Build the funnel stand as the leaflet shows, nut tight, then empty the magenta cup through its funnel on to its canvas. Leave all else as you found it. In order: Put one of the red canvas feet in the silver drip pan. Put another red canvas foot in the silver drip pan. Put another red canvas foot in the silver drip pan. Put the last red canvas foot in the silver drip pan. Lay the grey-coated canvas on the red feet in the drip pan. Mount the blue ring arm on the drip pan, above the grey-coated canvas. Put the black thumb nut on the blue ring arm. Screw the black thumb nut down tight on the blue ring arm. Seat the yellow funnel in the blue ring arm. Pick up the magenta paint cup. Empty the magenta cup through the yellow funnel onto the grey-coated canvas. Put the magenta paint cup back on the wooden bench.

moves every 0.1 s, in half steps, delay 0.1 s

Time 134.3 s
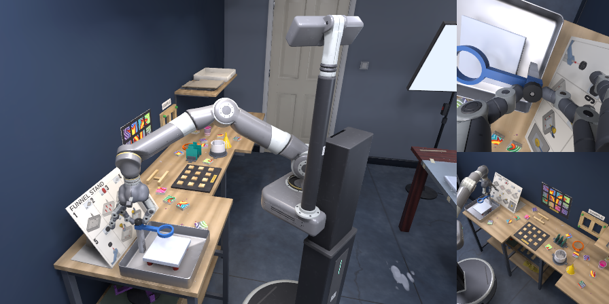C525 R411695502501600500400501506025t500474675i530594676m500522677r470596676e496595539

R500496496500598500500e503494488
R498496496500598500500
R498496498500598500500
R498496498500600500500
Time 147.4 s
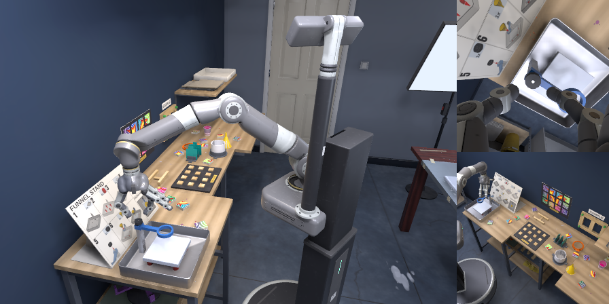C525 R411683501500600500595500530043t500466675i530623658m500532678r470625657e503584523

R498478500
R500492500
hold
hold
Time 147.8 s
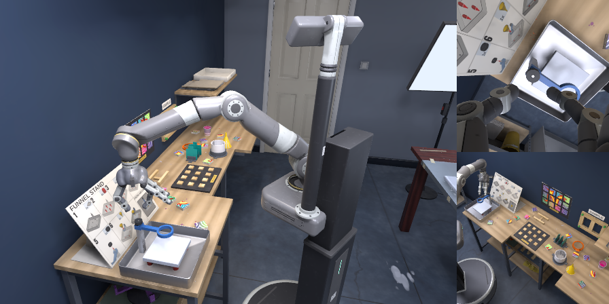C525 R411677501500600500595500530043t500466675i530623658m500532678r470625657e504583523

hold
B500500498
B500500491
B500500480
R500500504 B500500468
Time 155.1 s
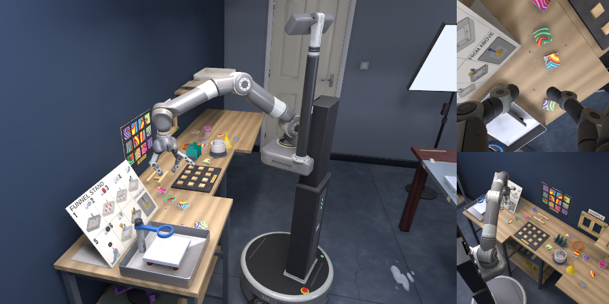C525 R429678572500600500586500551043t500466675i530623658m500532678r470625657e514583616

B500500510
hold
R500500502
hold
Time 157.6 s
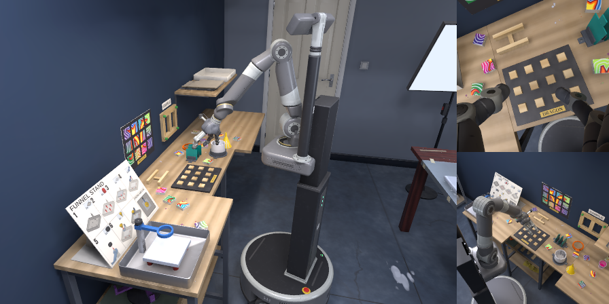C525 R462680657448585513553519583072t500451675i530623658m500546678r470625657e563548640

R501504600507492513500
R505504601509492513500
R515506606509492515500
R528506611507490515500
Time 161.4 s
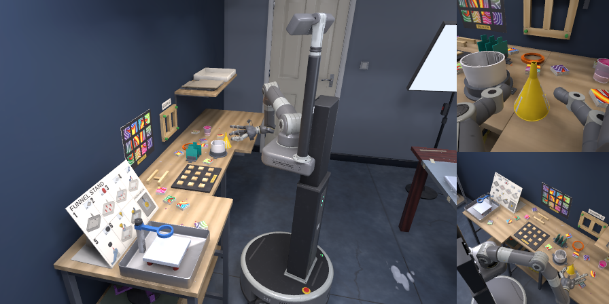C525 R510718779403521489489500599065t500454675i530623659m500542677r470624657e568621733

R466526497t500500501i500503497m500501501r500500499
R464524499t500499500i500504496
R470520497t500498500i500505496r500504496
R476514498i500505496m500502500r500505496
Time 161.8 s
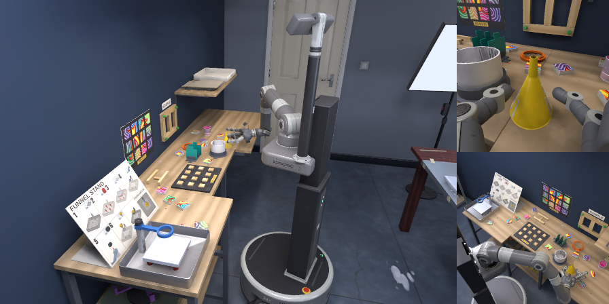C525 R502724778403521488488500599064t500455676i530622660m500542678r470620661e565626733

R482508498i500503497
R488504499
Rr500501499
Ri500503497
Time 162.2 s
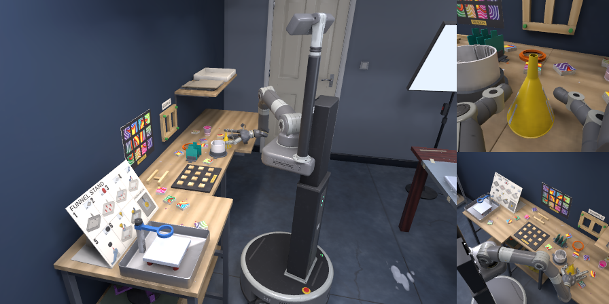C525 R499725778403521489488500599066t500455676i530622659m500543678r470625657e563628733

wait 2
Rt500505500i500503497m500495500
hold
Rt500505500m500495500
Rt500505500i500503497m500495500
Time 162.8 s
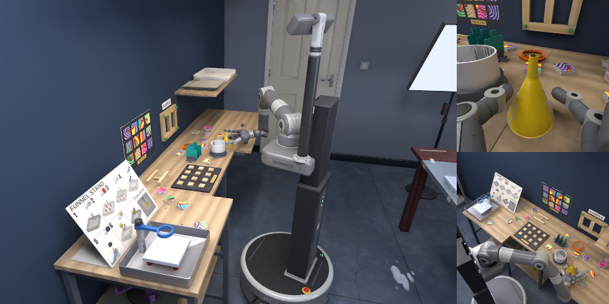C525 R499725778403521489489500599059t500458676i530622660m500540678r470625657e563627733

Rt500505500m500495500
Rt500505500m500495500
Rt500505500m500494500
Rt500505500m500494500
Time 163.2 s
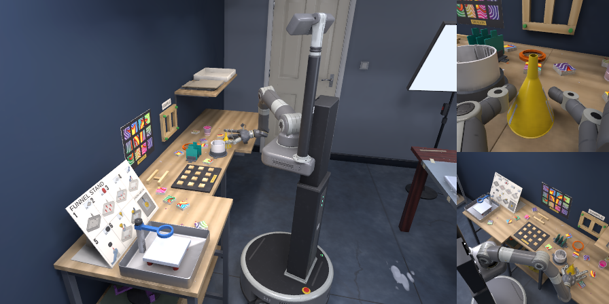C525 R499725778403521489489500599048t500463676i530621660m500534678r470625657e563627733

Rt500505500m500495500
Rt500505500m500494500
Rt500503499i500503497m500494498r500499501
Rt500505498i500499500m500489496r500495504
Rt500508497i500495504m500486495r500493506
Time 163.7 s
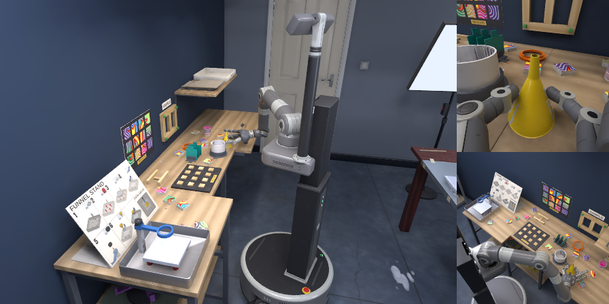C525 R499725778403521489489500599040t500467676i530621661m500530679r470625657e563627733

Ri500494505r500493506
R500496500t500510498i500495504m500487497r500492506
R500488500i500496503m500486496r500492506
R500472498502498500500r500492506
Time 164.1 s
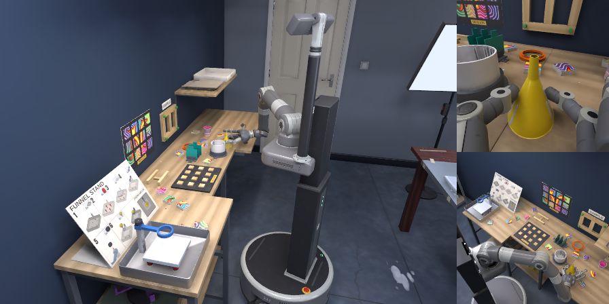C525 R499725778403521489489500599038t500467675i530613667m500528677r470616664e563627733

R498452496506498503500i500497502r500492505e495462492
R497430488512496505500e493444485
R494412473517492508500e496426478
R490402451525490510500i500499500r500494503e494416471
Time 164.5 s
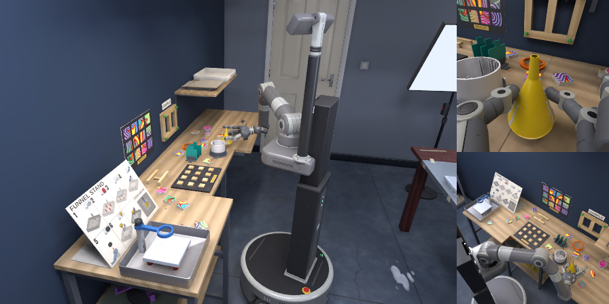C525 R498715776403520488487495599038t500468676i530608670m500529678r470606671e562619731

R484402426533486515500i500499501r500493504e489412463
R478418402539484517500i500497502r500493503e484422458
R472440381539484517500i500496502r500495502e476434458
R470460367539484517500i500499501r500496501e469448459
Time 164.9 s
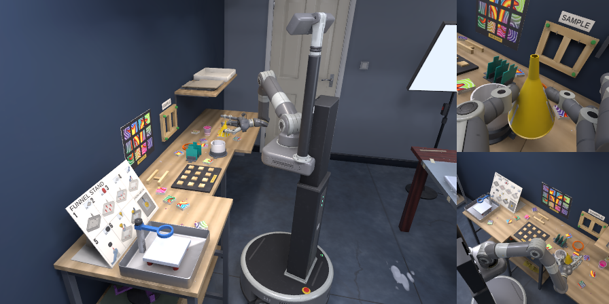C525 R495694761402514484480470593038t500468676i530607671m500529678r470599674e559599722

R468476359541482518500i500499500r500497501e465464463
R468486357541482518500i500498501e461474464
R468492357539482517500i500499500e455482466
R467496355539482517500i500497501e449488465
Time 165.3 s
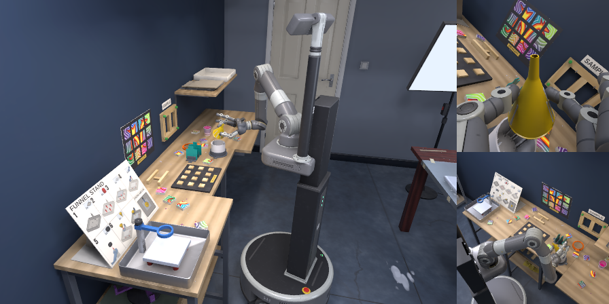C525 R489687730403507476476440576038t500468676i530604673m500529678r470595676e551590713

R462496358541482518500e443488459
R454494363543482518500i500495502e438490450
R441494368545482518500i500495502e433490442
R429494375545482518500i500495502e432490432
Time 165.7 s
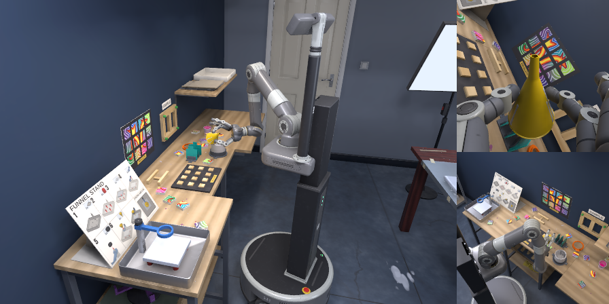C525 R480686698406504465478416550038t500468676i530600674m500529678r470595676e539587703

R420494381545482518500e435488422
R416494380543482518500e439486414
R418494376539486515500e446486411
R425494375535488517500e451490413
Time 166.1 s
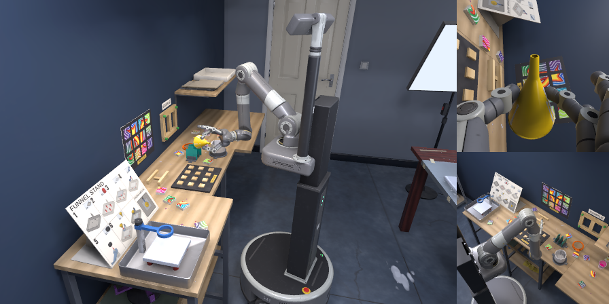C525 R463685670411504454487402516038t500468676i530595676m500529678r470595676e524584686

R433494372530490519500e457496418
R441496368526494520500e461504422
R450496363524496524500e462510424
R460496362524496524500e466516429
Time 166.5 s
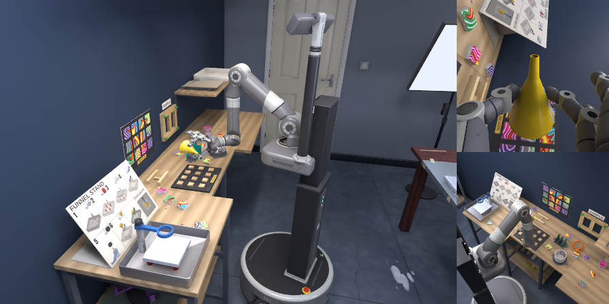C525 R448684641415503448502400491038t500468676i530595676m500529678r470595676e514583667

R472496359522496526500e468518429
R486496356522496526500e470522427
R499498355522496528500e472524425
R511496356523496530500
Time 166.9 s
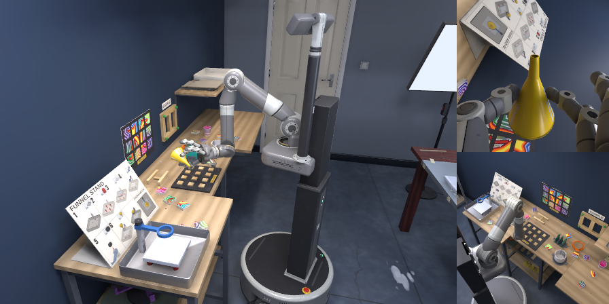C525 R442683609417496445522406474038t500468676i530595676m500529678r470595676e507587651

R525496358525496530500
R532496360527494531500
R534496360527494534500
R526496362529494537500e498522403
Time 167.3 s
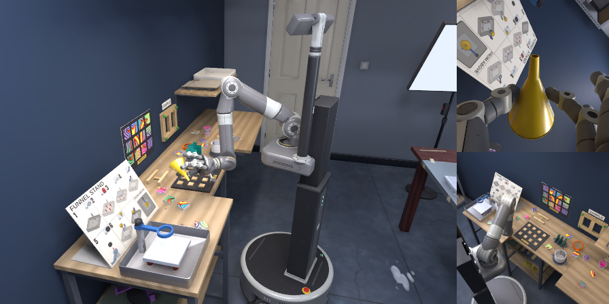C525 R447682577421488440544421458038t500468676i530595676m500529678r470595676e503593634

R512496361531492535500e514514391
R496494357529492535500e521512393
R480494360529494535500
R470496359529494535500
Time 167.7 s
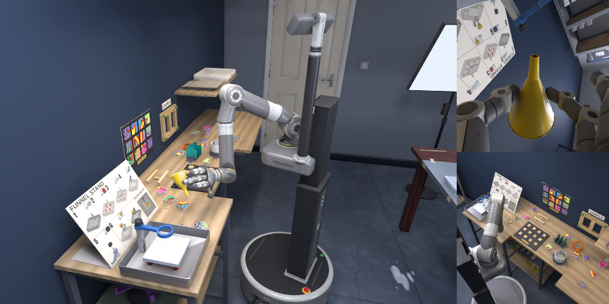C525 R450680545429480432566448446038t500468676i530595676m500529678r470595676e505597611

R468498359529494533500
R470506367529494531500
R472516379528496529500e533542417
R476526402522496524500e526548432
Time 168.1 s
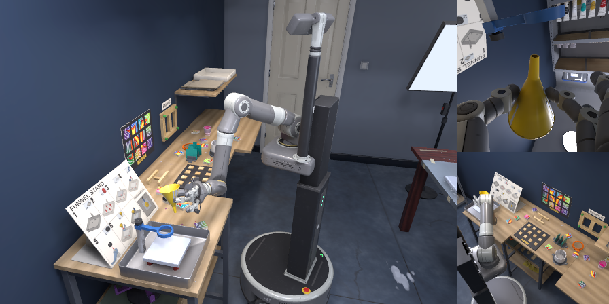C525 R444681513438478424579480442038t500468676i530595676m500529678r470595676e512604590

R482532430517496516500
R487530461511498509500
R493522487
R496514500
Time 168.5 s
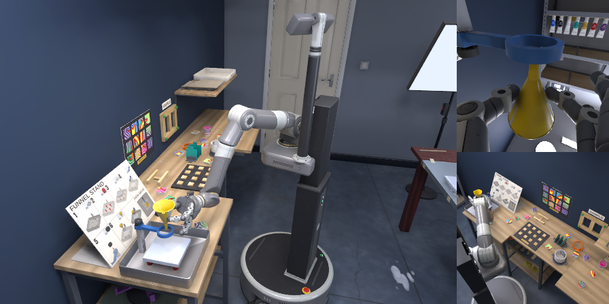C525 R440687495444479420582500442038t500468676i530595676m500529678r470595676e516614579

hold
hold
hold
R500500502
hold
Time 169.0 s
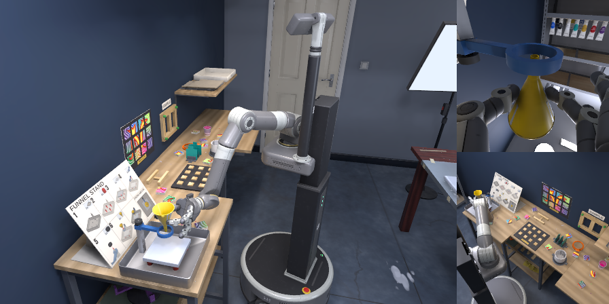C525 R440689495444479420582500442038t500468676i530595676m500529678r470595676e516616578

hold
R502500502
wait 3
R500504500
R500510500502500500500
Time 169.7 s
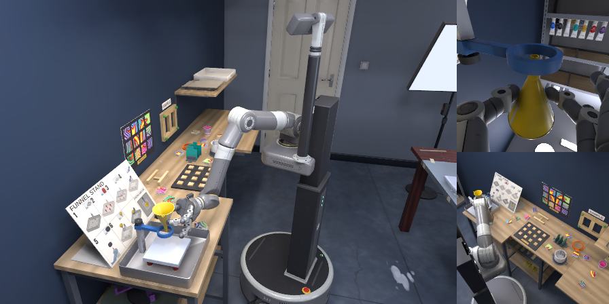C525 R440689495443479420582500442038t500468676i530595676m500529678r470595676e516616579

R500518502502500498500
R500524502502500496500
R498528500
R498530500502500498500
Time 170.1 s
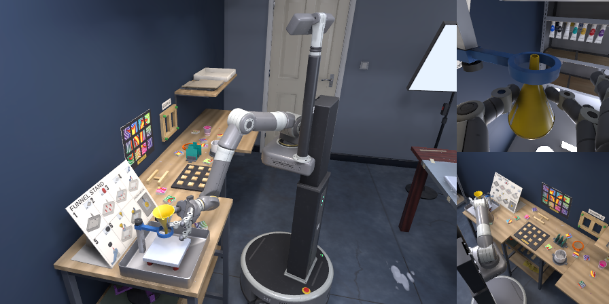C525 R440693496443481420582499442038t500468676i530595676m500529678r470595676e515618578

R500528502
R502520502
R502514500
R500508500
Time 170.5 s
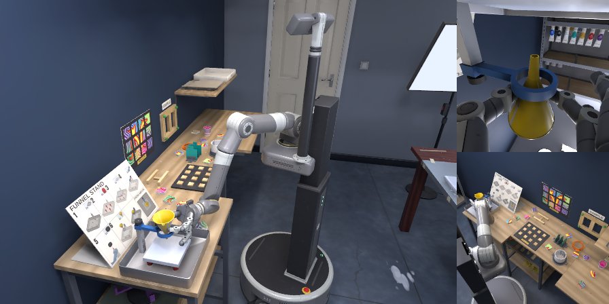C525 R440699496443483420582499442038t500468676i530595676m500529678r470595676e514622578

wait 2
Rt500507498m500489497
Rt500502499m500496499
Rt500499500m500501500
Rt500498500m500502500
R500502500t500497500m500503500
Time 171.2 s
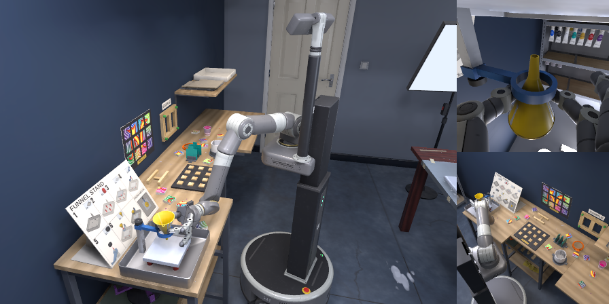C525 R440700496443483420582500442040t500467676i530595676m500530678r470595676e514623578

Rt500496500m500504500
Rt500486500i500514493m500512500r500514493
Rt500476500i500520489m500519500r500517491
Rt500465498i500519488m500525500r500520488
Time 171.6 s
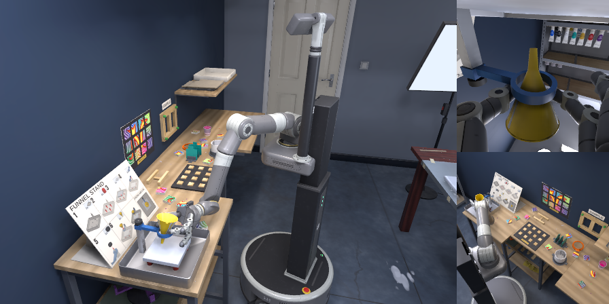C525 R440700496443483420582499442051t500462676i530598675m500536678r470598675e514623578

Rt500462496i500515489m500527500r500517488
Rt500477499i500511492m500522500r500512491
Rt500491501i500507494r500508494
Rt500501502i500503497
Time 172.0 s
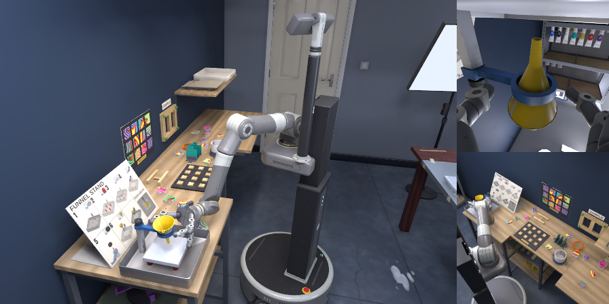C525 R440700496443483420582499442119t500424674i530621660m500566679r470621660e514623578

Rt500502501i500502498
Rt500502501i500503497r500501499
hold
Ri500505496m500501500
Ri500505496
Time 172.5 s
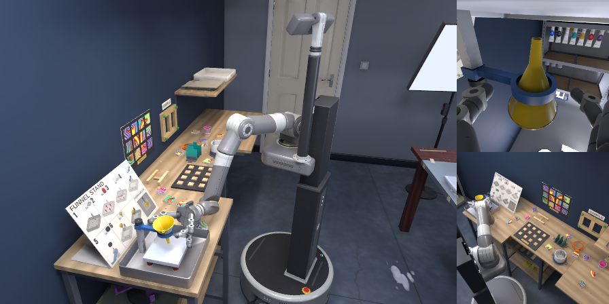C525 R440700496443483420582499442123t500425676i530620661m500572678r470623659e514623578

hold
hold
hold
R500498500
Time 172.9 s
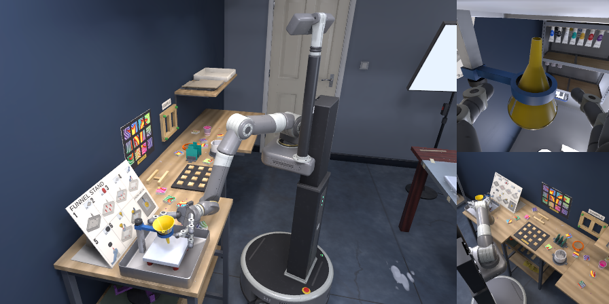C525 R440700496443483420582499442124t500425676i530624657m500572678r470623659e514623578

R500492500
R500484500
R500472500
R500462500
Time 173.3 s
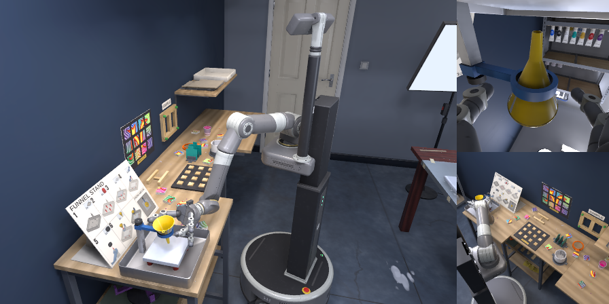C525 R440698495443483420582499442124t500425676i530625657m500572678r470623659e514622578

R502460502
R502460502
R500468500
R500478500
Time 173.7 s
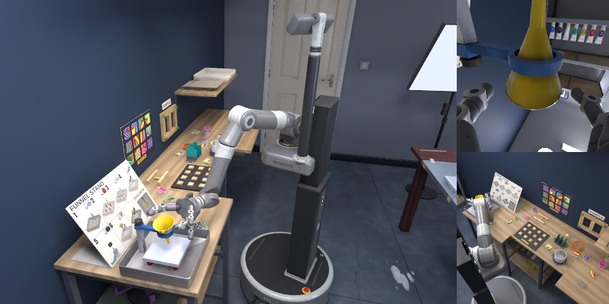C525 R440689496443483420582499442124t500425676i530625657m500572678r470623659e516614579

hold
hold
hold
hold
R500500500504500498500t500504500m500497500
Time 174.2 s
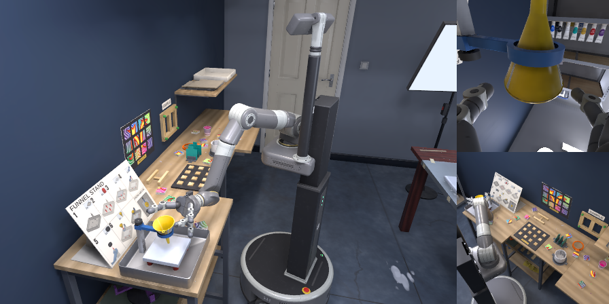C525 R440687496443483420582499442124t500425676i530625657m500572678r470623659e517612579

R500502500506500497500t500512500m500489500
R502504502511500493500e519478490
R502508502515500489500t500509500m500489500
R502510500519500486500t500505500m500496500
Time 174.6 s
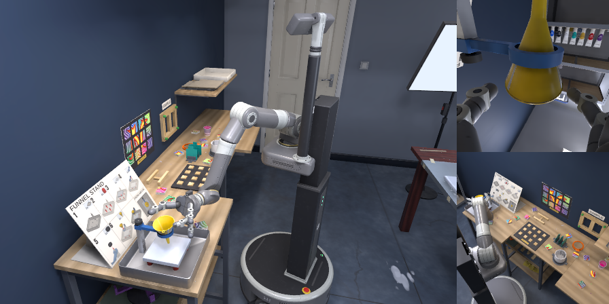C525 R440688496443489419582500442107t500434676i530625657m500564678r470623659e519609578

R502512502523500484500t500504500m500496500
R502512502523500484500t500500501i500499501m500490500r500501499
R502512502523502484500t500499500i500500499m500498500r500502498
R502514500521502486500t500501500i500500499m500496500
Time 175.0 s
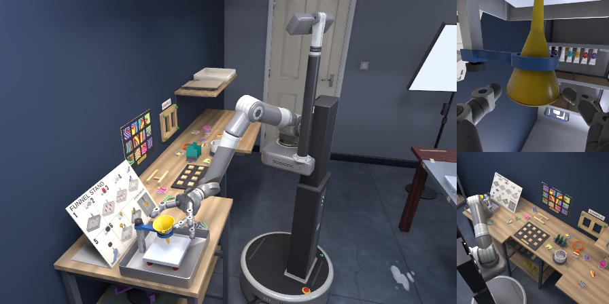C525 R440691496443508418582500442096t500438677i530625657m500556678r470623659e525601577

R502516502519500490500t500503499i500501499m500504500
R502516502513500493500r500503497
R502514500507500495500
R500510500
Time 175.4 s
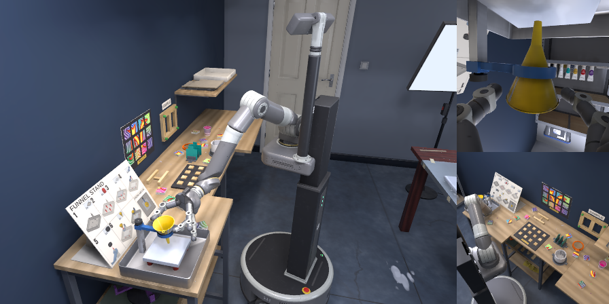C525 R440695496443523421581501442094t500440676i530625656m500556678r470623659e529597576

R500506500502500498500
hold
R500500500
hold
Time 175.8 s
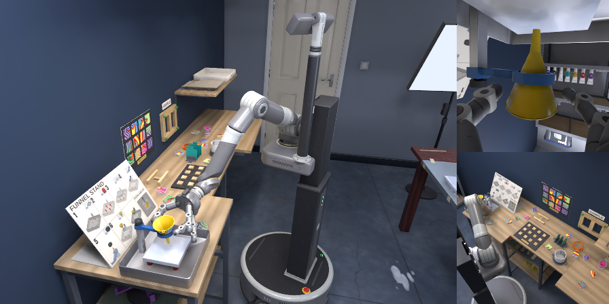C525 R440697496444526421582501442094t500440676i530625657m500557678r470622659e529597576

hold
Rt500504500m500496500r500502498
hold
Rt500504500m500496500
Rt500503500m500495500r500503497
Rt500503500m500495500
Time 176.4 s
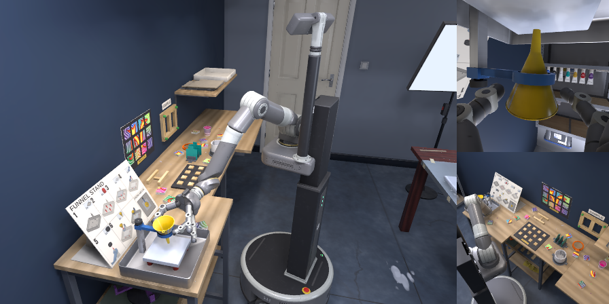C525 R440697496444526421582501442088t500443676i530625657m500554678r470621660e529597576

Rt500504500m500495500
Rt500505500m500495500
Rt500505500m500495500
Rt500505500m500495500
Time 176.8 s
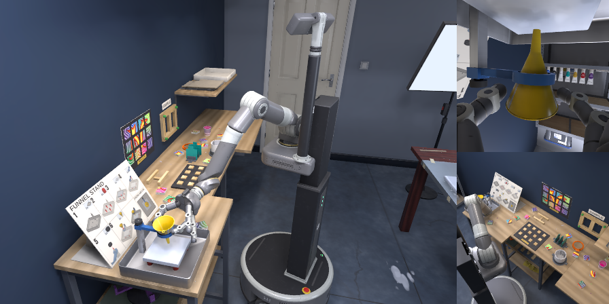C525 R440697496444526421582501442078t500447676i530625657m500548678r470621661e529597576

Rt500505500m500495500
Rt500505500m500495500
Rt500505500m500495500
Rt500505500m500494500
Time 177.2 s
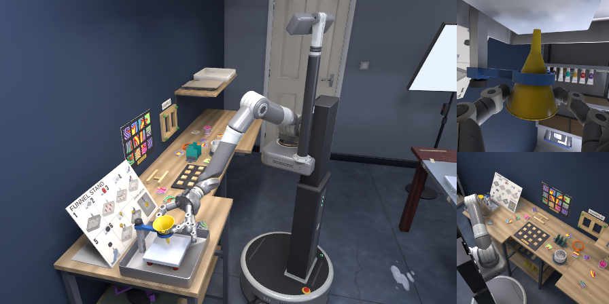C525 R440697496444526421582501442068t500452676i530625657m500543678r470621661e529597576

Rt500501500m500498499
Rt500504499i500497503m500493498r500502498
Rt500507499i500493506m500489498r500498501
Rt500508499i500493506m500487498r500494504
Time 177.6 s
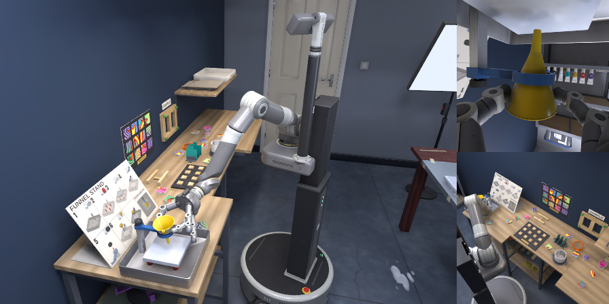C525 R440697496444526421582501442064t500454676i530624658m500541678r470620661e529597576

R502500502498500502500t500508499i500492506m500487498r500494505
R502500502496500504500t500509499i500492506r500496503
R502502502494500503500i500492506r500498501
R502502502492500503500i500492505r500498501
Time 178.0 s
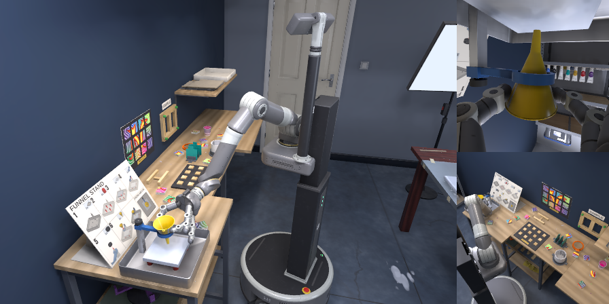C525 R441697496443523421582501442062t500455676i530614666m500540678r470610669e528598576

R502500502490500505500i500492505
R502500502489500507500i500492505
R502502502490500505500i500492505
R502502502492500503500
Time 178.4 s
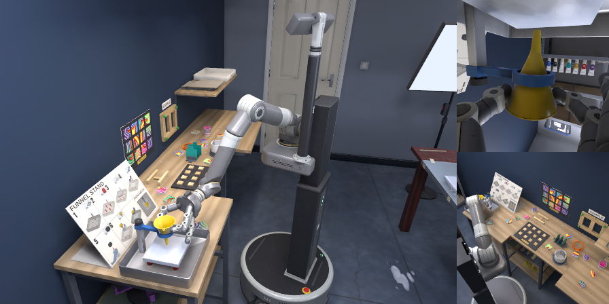C525 R441697497443515419581500442061t500455676i530604672m500540678r470603673e526601576

R502500502496500504500
hold
R500500502
hold
hold
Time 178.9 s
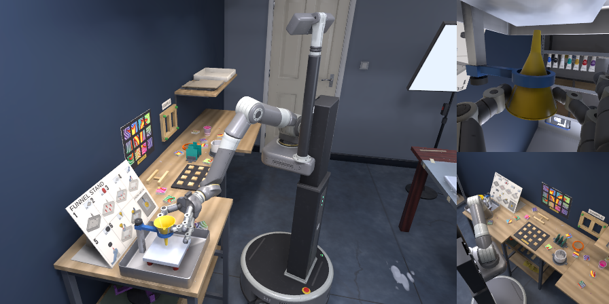C525 R441697497442511419581500442061t500456676i530600675m500540678r470603673e524603576

Rt500506499m500491499r500504498
Rt500502500m500497500r500501499
Rt500499500m500501500r500499500
Rt500498500m500502500r500499501
Rt500496500m500503500r500496502
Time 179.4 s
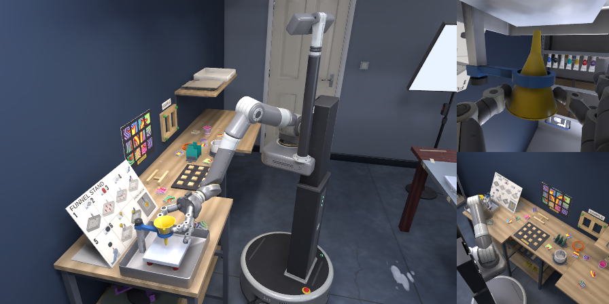C525 R441697497442511419581500442064t500455676i530600675m500542678r470603673e524603576

Rt500495500m500503500
Rt500488500i500512493m500512500r500511493
Rt500482500i500515491m500519500r500516489
Rt500479500i500513491m500525500r500514490
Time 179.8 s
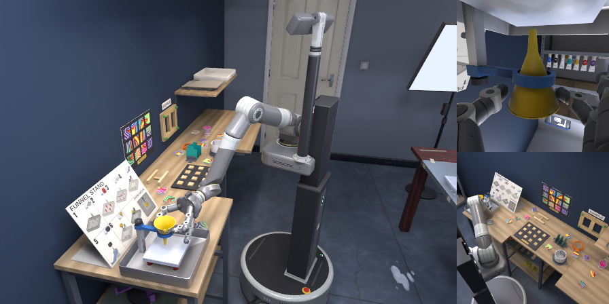C525 R441697497442511419581500442080t500447676i530606671m500550679r470607671e524603576

Rt500481500i500509493m500519500r500511492
Ri500506495m500511499r500510492
hold
Ri500507494r500504496
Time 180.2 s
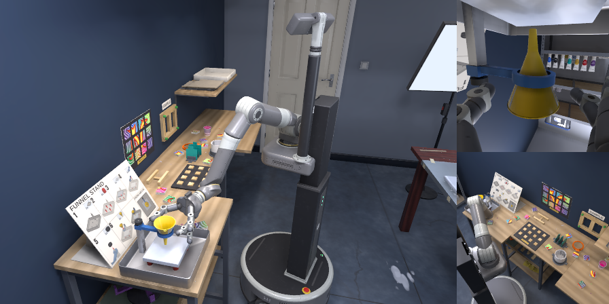C525 R441697497442511419581500442122t500427676i530614666m500572678r470622660e524603576

Ri500504497
Ri500505496
Ri500505496
Ri500505496
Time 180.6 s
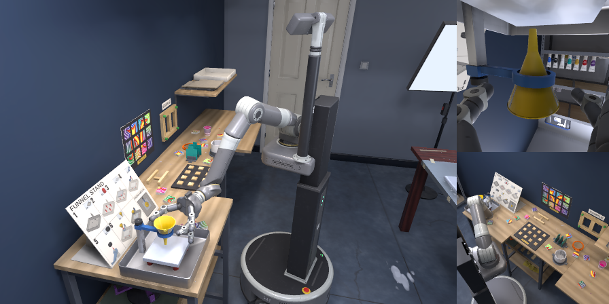C525 R441697497442511419581500442124t500425676i530618663m500573678r470624657e524603576

Ri500505496
Ri500505495
hold
hold
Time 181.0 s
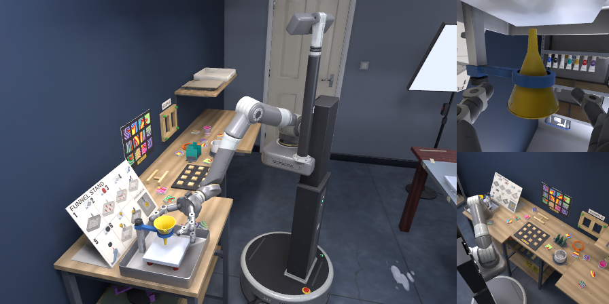C525 R441697497442511419581500442124t500425676i530623659m500573678r470624657e524603576

hold
R500496500
R500492500
R502484500
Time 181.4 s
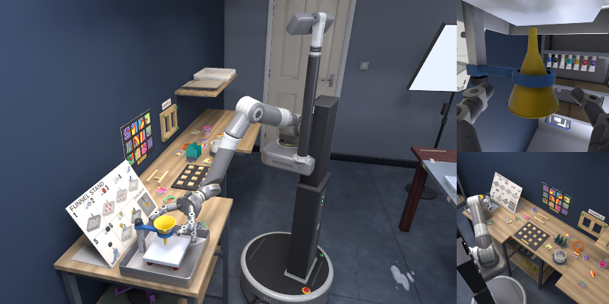C525 R441697497442511419581500442124t500425676i530625657m500573678r470624657e524603576

R502472500
R500462500
R500458502
R500460502
